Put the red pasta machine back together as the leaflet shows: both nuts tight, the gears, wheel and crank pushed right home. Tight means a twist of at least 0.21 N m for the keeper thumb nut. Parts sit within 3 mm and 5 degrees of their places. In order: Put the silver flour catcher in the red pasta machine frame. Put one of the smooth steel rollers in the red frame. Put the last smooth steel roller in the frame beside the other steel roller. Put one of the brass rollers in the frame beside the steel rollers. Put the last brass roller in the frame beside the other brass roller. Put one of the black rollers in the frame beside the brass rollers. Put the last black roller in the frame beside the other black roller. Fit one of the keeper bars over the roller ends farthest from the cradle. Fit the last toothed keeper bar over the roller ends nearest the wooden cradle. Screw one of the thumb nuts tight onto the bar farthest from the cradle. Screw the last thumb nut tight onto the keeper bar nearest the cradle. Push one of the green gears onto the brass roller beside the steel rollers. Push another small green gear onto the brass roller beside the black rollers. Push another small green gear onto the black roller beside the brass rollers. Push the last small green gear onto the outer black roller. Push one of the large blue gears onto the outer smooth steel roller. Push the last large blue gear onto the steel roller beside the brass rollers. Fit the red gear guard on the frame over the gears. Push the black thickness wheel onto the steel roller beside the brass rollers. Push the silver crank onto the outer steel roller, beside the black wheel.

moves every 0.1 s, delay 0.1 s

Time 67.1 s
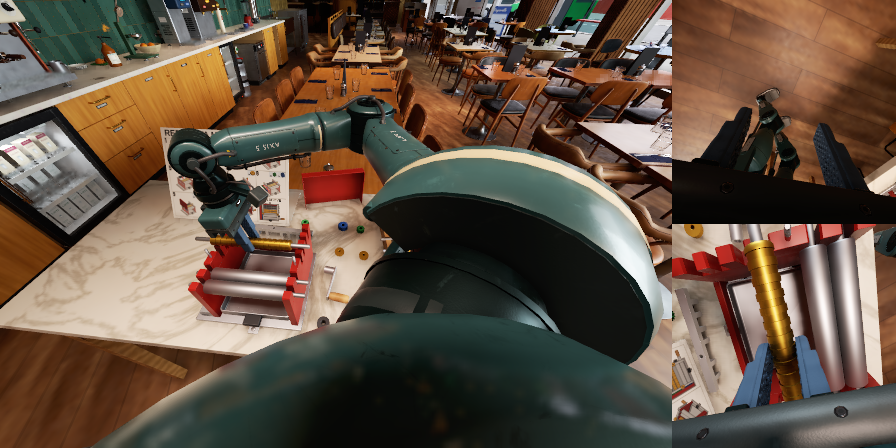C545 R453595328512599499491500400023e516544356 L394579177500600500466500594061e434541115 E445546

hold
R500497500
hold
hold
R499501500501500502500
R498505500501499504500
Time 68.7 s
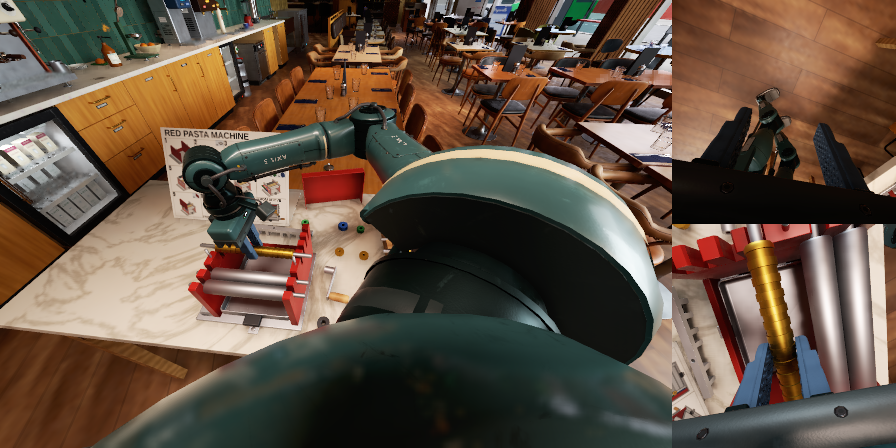C545 R453602328510600499490500400023e518546356 L394579177500600500466500594061e434541115 E445546

R498503500
R499504499
R500505499
R500506499
R500508499
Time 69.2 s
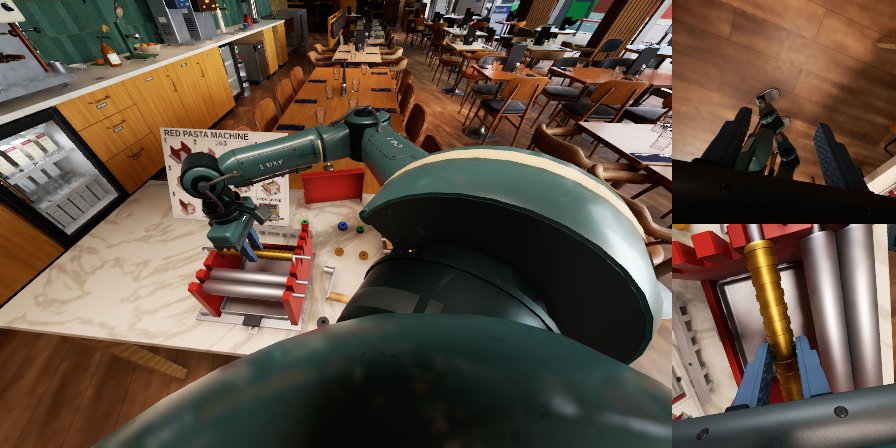C545 R453605328512599500490501400023e516548356 L394579177500600500466500594061e433541115 E445546

R500509499
R500509500
R500508500
R500505499
R500502499
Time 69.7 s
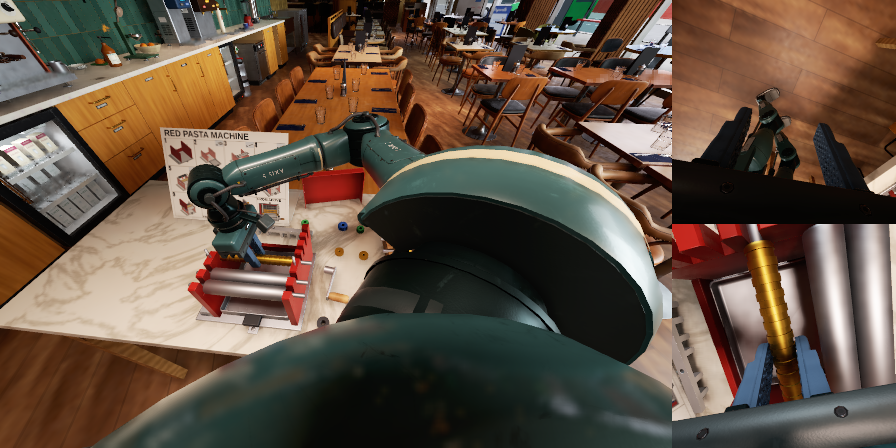C545 R453611328512599499490501400023e516550356 L394579177500600500466500594061e433541115 E445546

hold
hold
R500498500
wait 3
R500500500500500500510
R500500500500500500507
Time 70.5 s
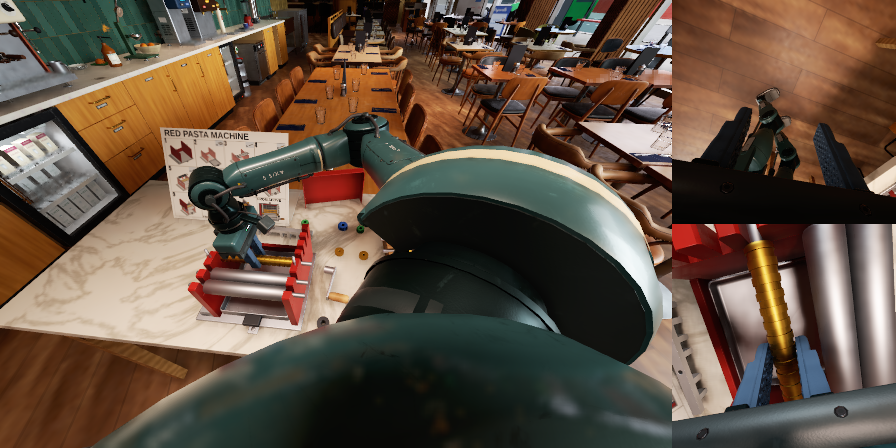C545 R453611328512599499490500400023e516550356 L394579177500600500466500594061e433541115 E445546

hold
hold
R500497500
R500490499
R500480499
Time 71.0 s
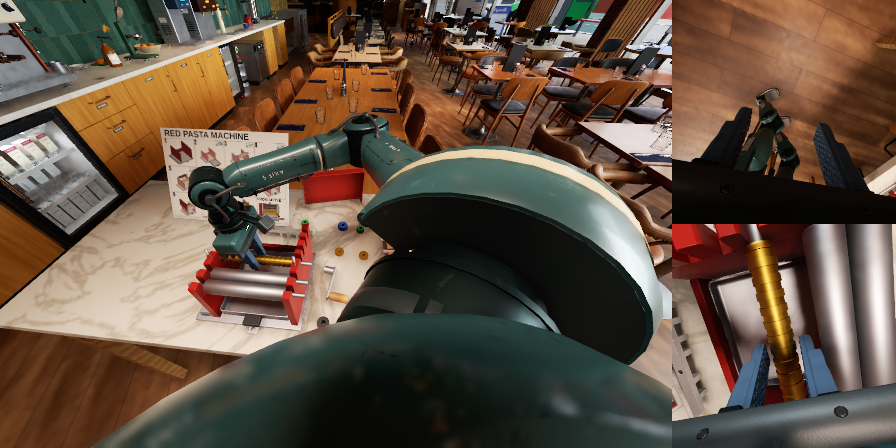C545 R453611328512599499490500400030e516550356 L394579177500600500466500594061e433541115 E445546

R502470501
R511469503500499500500
R530479507
R547489511499499499500
R555496512499498499500
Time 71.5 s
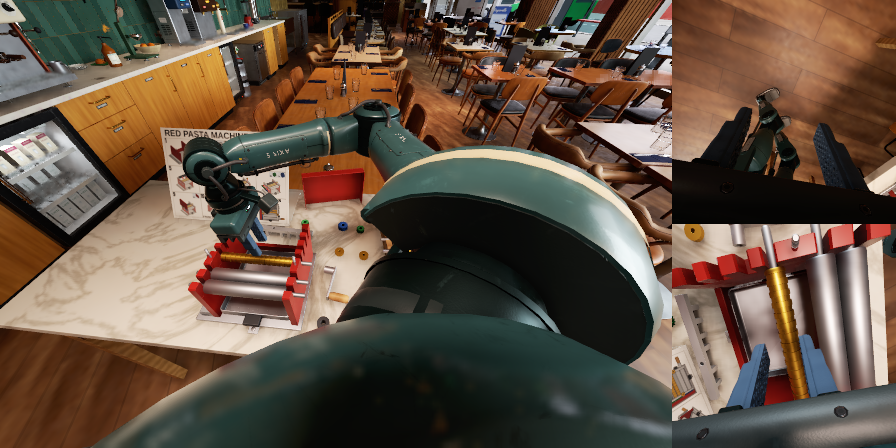C545 R459598329511599500491501400030e523545357 L394579177500600500466500594061e434541115 E445546

R558499512499498499503
R558500513
R558500513499498499500
R559500513
R559500513500498500500
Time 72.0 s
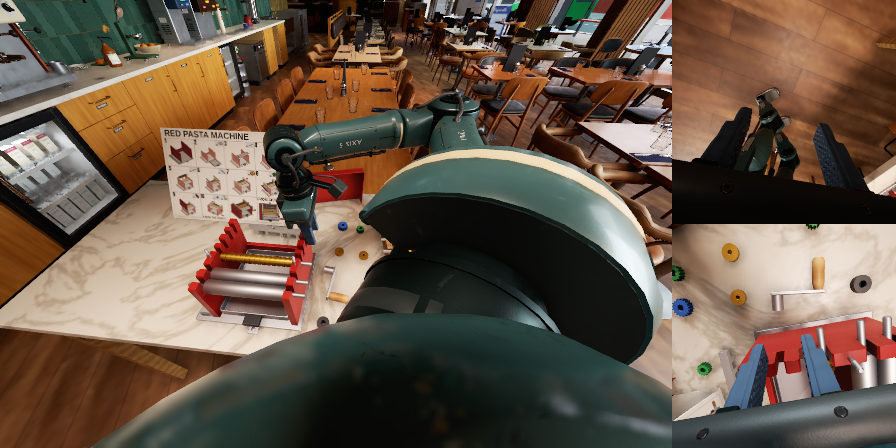C545 R486597336512599500494500400033e556541353 L394579177500600500466500594061e433541115 E445546

R558501513500498500500
R558504512499498499500
R557509512e547488456
R556515512499499499500
R555520512500498500500
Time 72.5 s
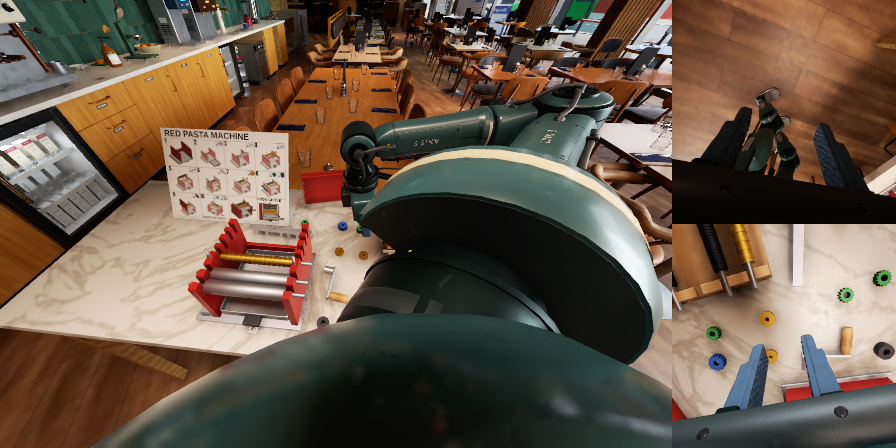C545 R517599343513599500498500400033e587533333 L394579177500600500466500594061e433541115 E445546

R554524511500498499500
R553525511500498499500e517489468
R552524511e513493472
R549523510500499500500e510494477
R542520508500499500500e507495483
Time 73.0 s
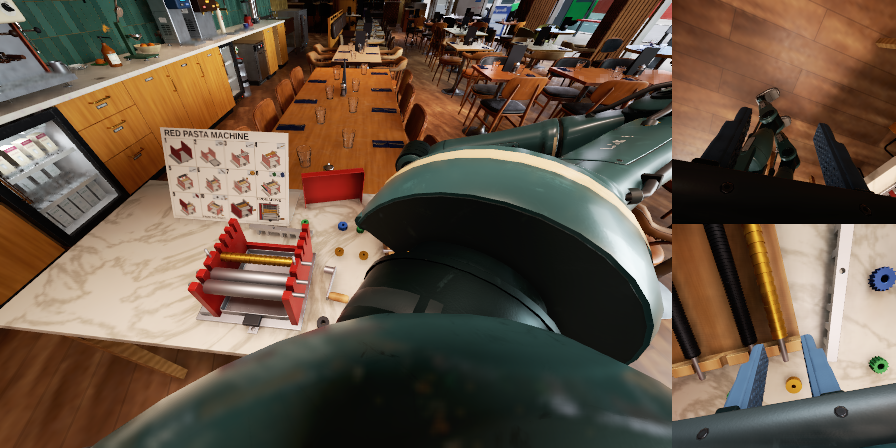C545 R546611350514599500501500400033e599527313 L394579177500600500466500594061e433541115 E445546

R531514506500499500500
R519508504
R508504502
R502501500500500499500
R500500500
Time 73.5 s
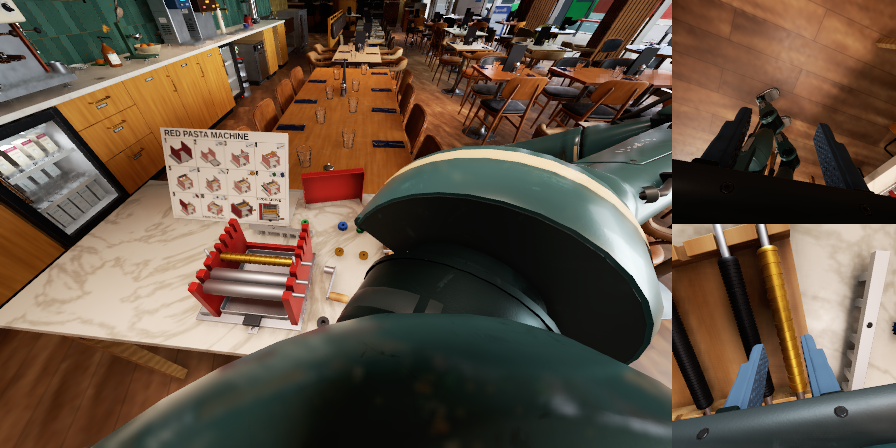C545 R563619354513599500502500400033e601525308 L394579177500600500466500594061e433541115 E445546

hold
R501504500
R503514499501500501500
R505522499502499502500
R505525499502499502500e501507502
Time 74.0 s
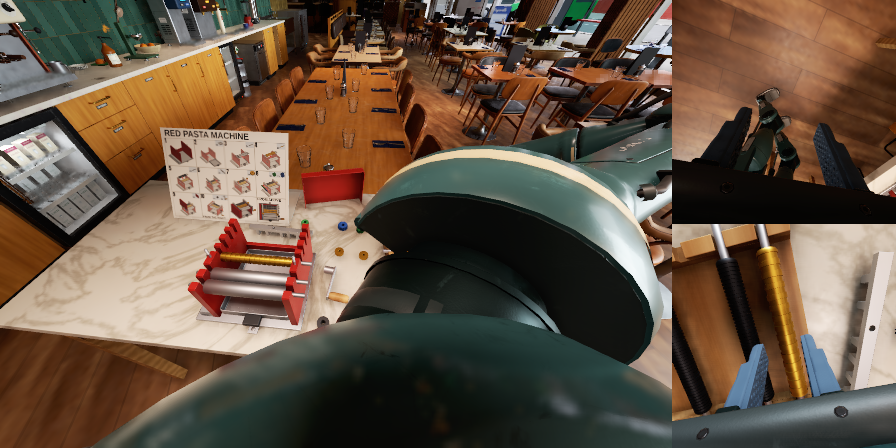C545 R564622354514599501502500400033e601525309 L394579177500600500466500594061e433541115 E445546

R504524500502500501500
R503522500
R503517500
R501508500
hold
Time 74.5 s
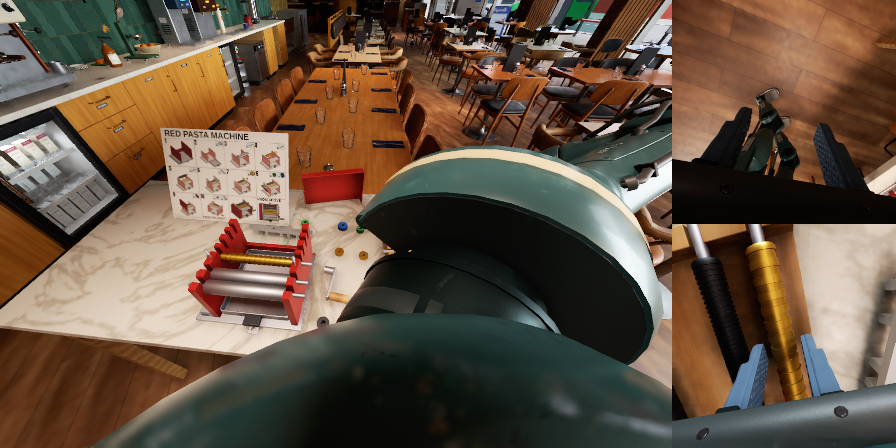C545 R566634354512599503503503400033e600529313 L394579177500600500466500594061e433541115 E445546

hold
hold
R500500500500500500467
hold
hold
hold
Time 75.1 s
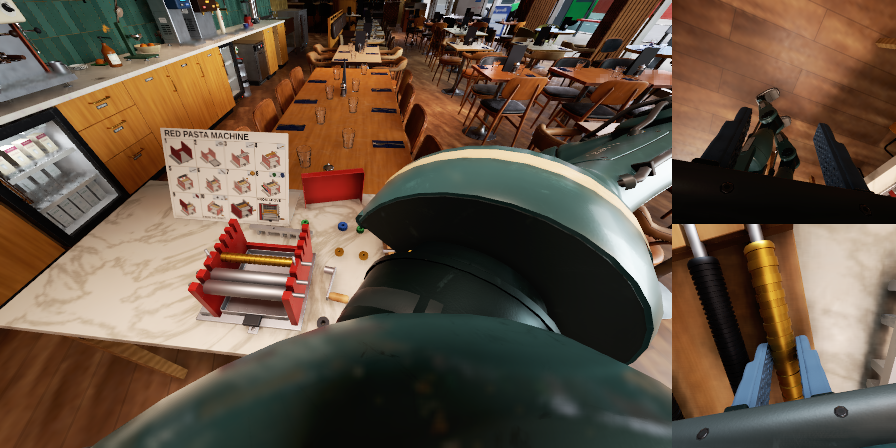C545 R566635354512599503503503400023e600529313 L394579177500600500466500594061e433541115 E445546

R500496500
R500487500
R498477500
R493469499e504492487
R485467498e503496489
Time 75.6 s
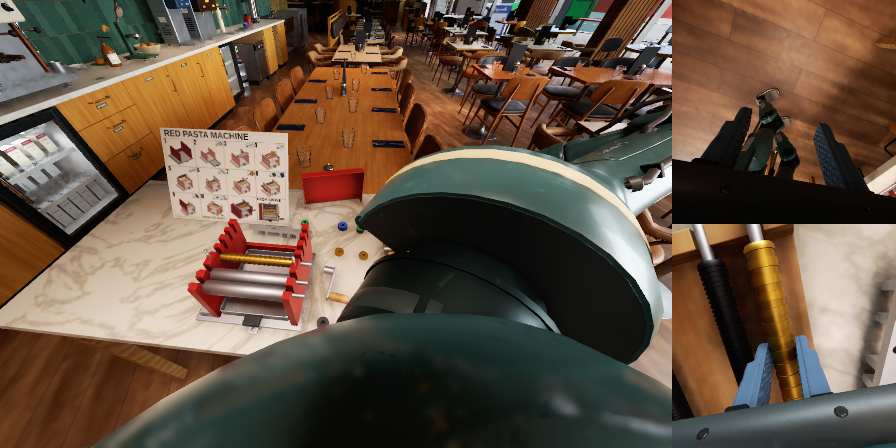C545 R566630354512599503503503400023e600527310 L394579177500600500466500594061e433541115 E445546

R472467497500501500500
R461467495500502500500
R455465494500502500500
R454465493e494507517
R454465493499501500500e492510522
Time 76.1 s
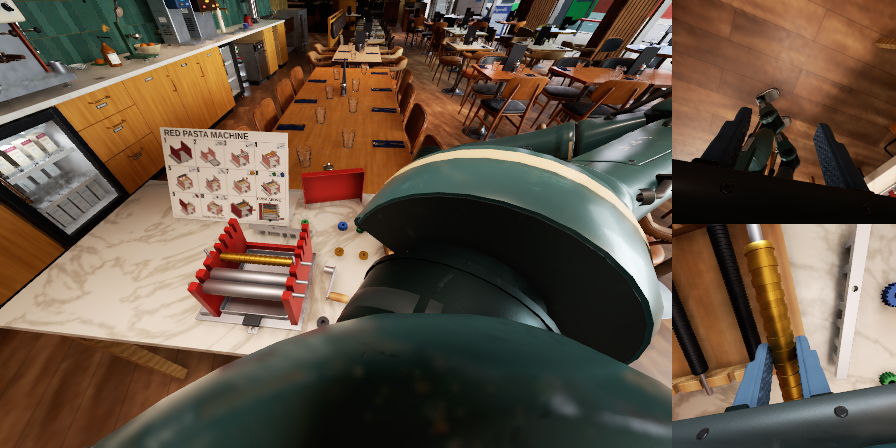C545 R550612351512599503501503400023e600525311 L394579177500600500466500594061e433541115 E445546

R453466493500502500500e486511529
R451469493
R449474493500501501500
R446484492500501501500
R444493491500501500500
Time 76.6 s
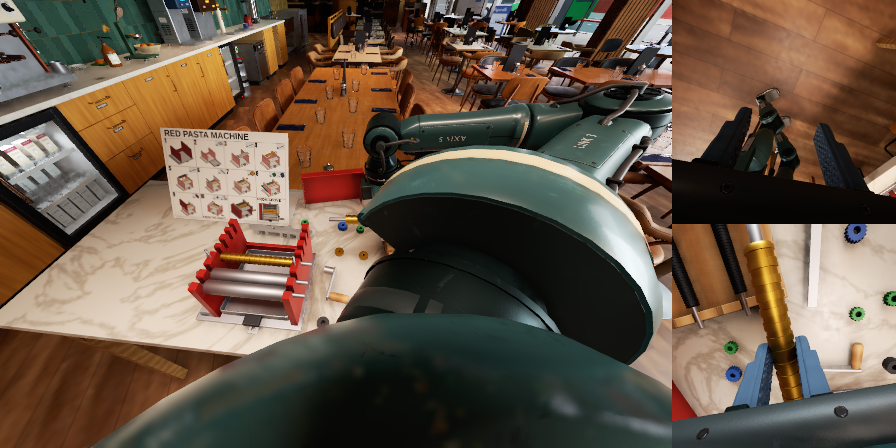C545 R525596347512599502498502400023e591531328 L394579177500600500466500594061e433541115 E445546

R442497491500501500500
R442498491500502500500
R443499491
R443499491500501500500
R442499491500501501500e440508521
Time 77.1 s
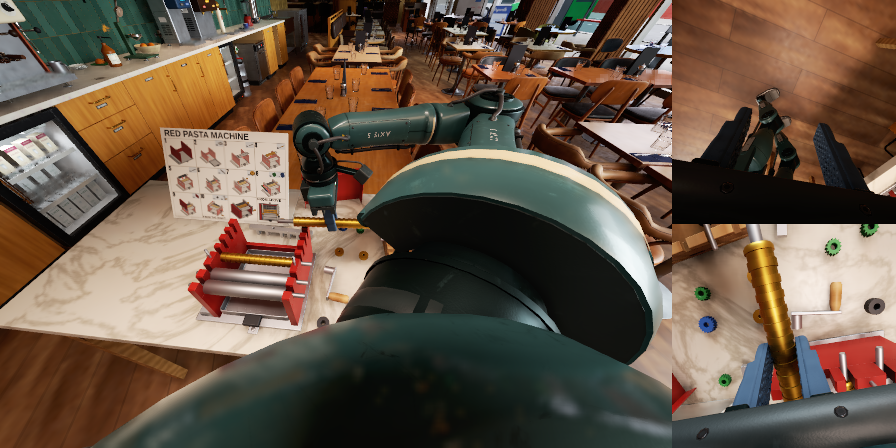C545 R495594341512599500495501400023e563540351 L394579177500600500466500594061e433541115 E445546

R442498490500502501500
R443498490
R446499490501501500500
R450500492501501500500
R460502494500501501500
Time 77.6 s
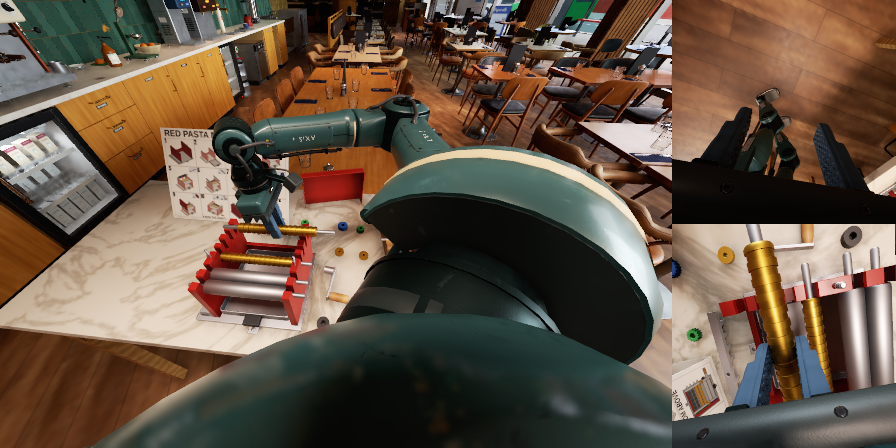C545 R467594336512599499492500400023e529544358 L394579177500600500466500594061e433541115 E445546

R477507497
R492509499
R499505500
hold
R500498500
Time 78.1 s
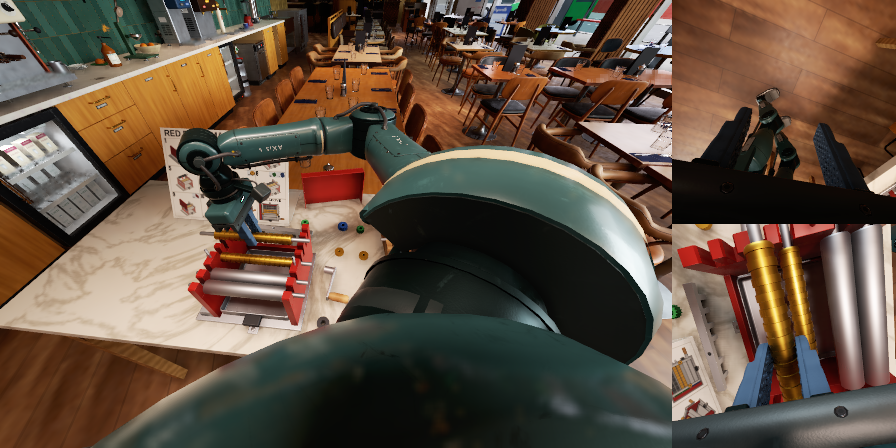C545 R452598334512599499491500400023e518546356 L394579177500600500466500594061e433541115 E445546

hold
R500500500
R499503500501500502500
R499505500501500504500
R500506500500500504500
R500505500
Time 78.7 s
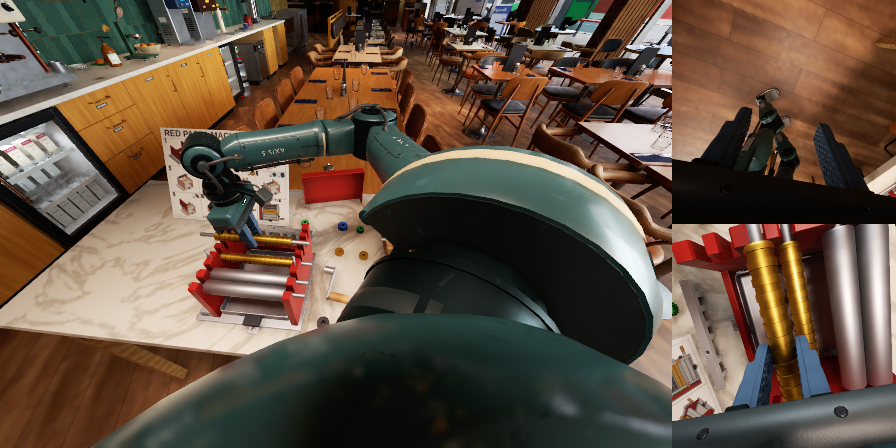C545 R452600334509600500491501400023e519547356 L394579177500600500466500594061e433541115 E445546

R503502499
R505500499
R506498499
R505498499
R503500499500500497500
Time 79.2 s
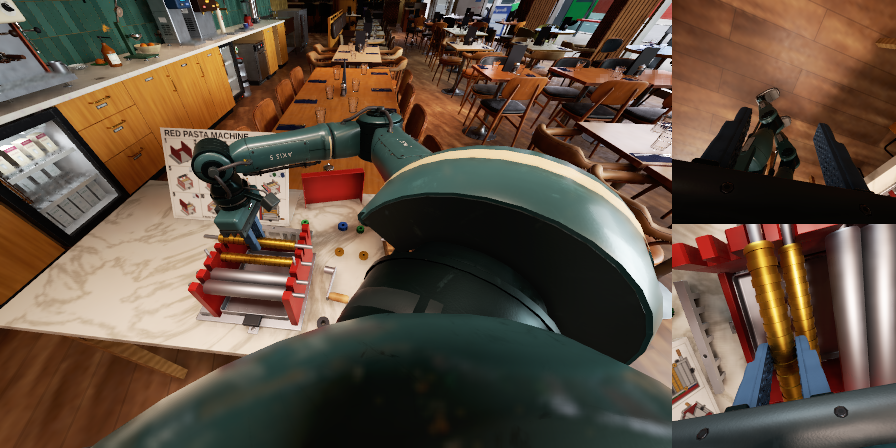C545 R453602334507600500491500400023e522548357 L394579177500600500466500594061e433541115 E445546

R502502500500500494500
R499502500
R498501500499500498500
R498503499496500500500
R499504499492500501500
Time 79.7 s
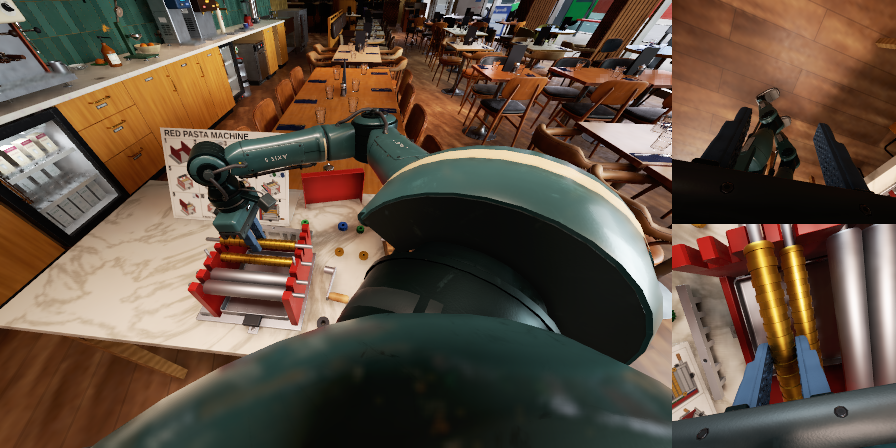C545 R453603334512599499491500400023e519549356 L394579177500600500466500594061e433541115 E445546

R499504499485500502500
R499504499479500502500
R499505498475500502500
R499504498474500503500
R499504498473500503500
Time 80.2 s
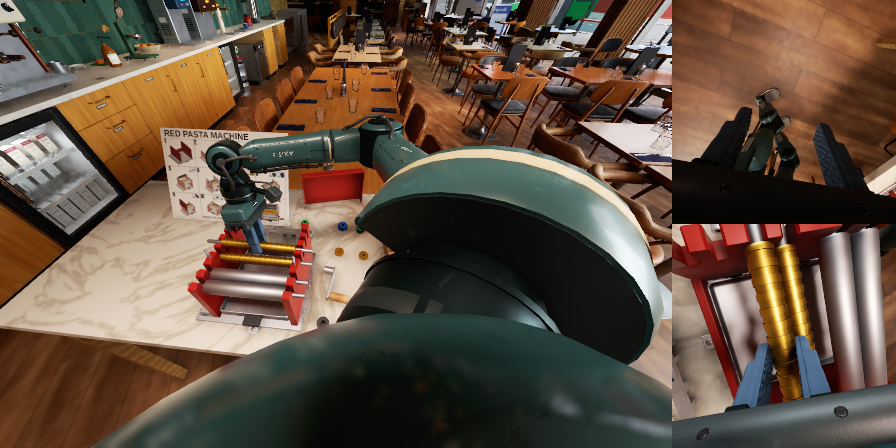C545 R453606334509595469492470405023e523552356 L394579177500600500466500594061e433541115 E445546

R499503498473500503500
R499503498475500503500
R499503498478501503500
R499504498483501502500
R499504498489501501500
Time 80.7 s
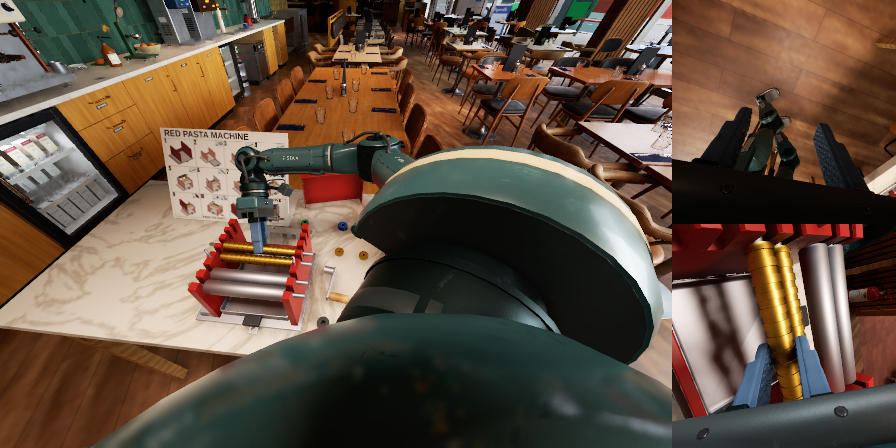C545 R453609333506571430495430429023e523560354 L394579177500600500466500594061e433541115 E445546

R499504499495501500500
R499503499
hold
hold
R499499501500500500500
hold
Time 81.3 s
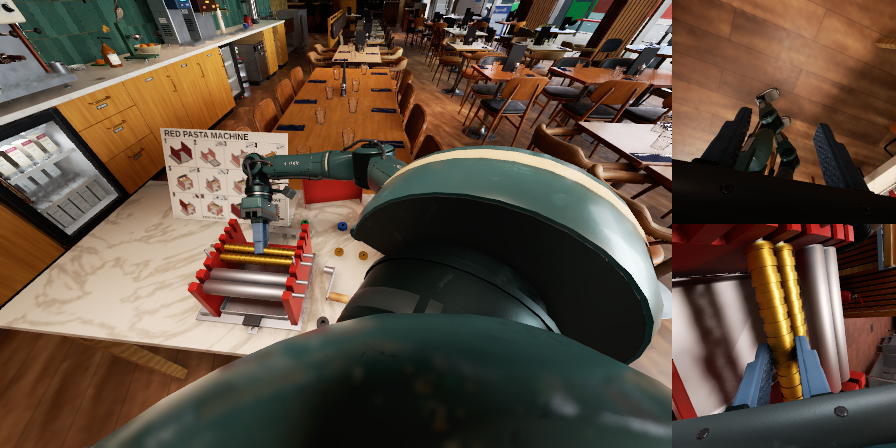C545 R453611333505563423497423437023e521562353 L394579177500600500466500594061e433541115 E445546

hold
R499499500
R500499500500500500500
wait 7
R500500500500500500510
R500500500500500500507
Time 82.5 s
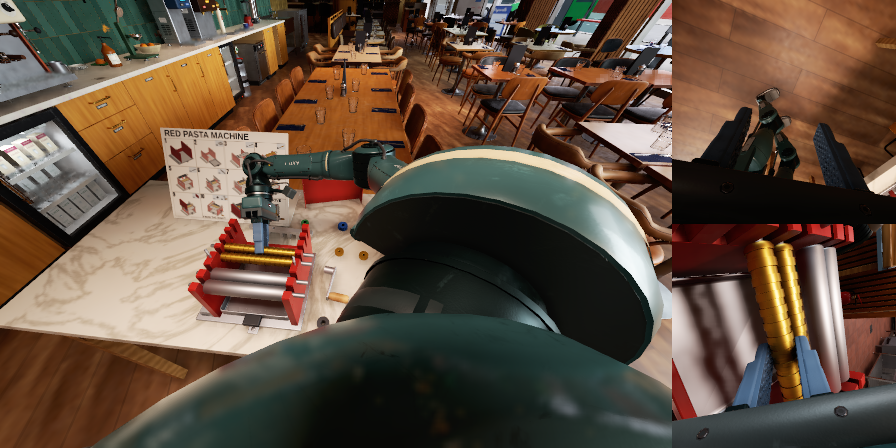C545 R453610333505563422497422437023e521562353 L394579177500600500466500594061e433541115 E445546

hold
hold
hold
R501497504501501499500
R501493510503501499500
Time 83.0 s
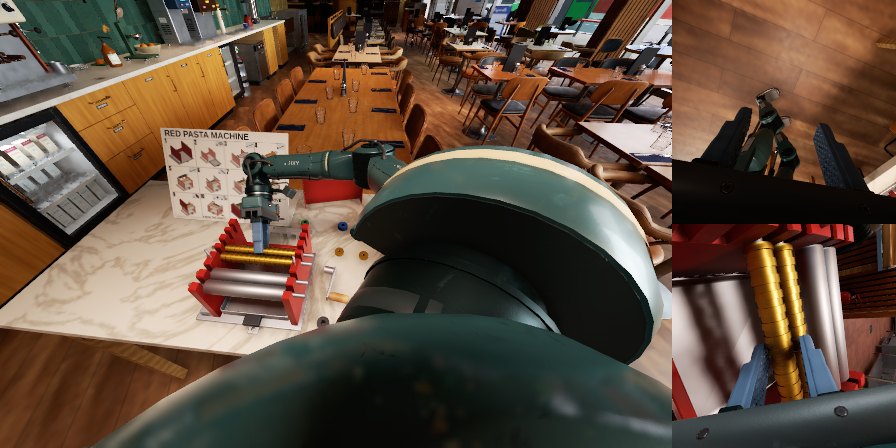C545 R453610334505563422497422437030e521562353 L394579177500600500466500594061e433541115 E445546

R501485510514500498500
R501477506527499497500
R512473505531499497500
R527473509527499497500
R543478513519499498500
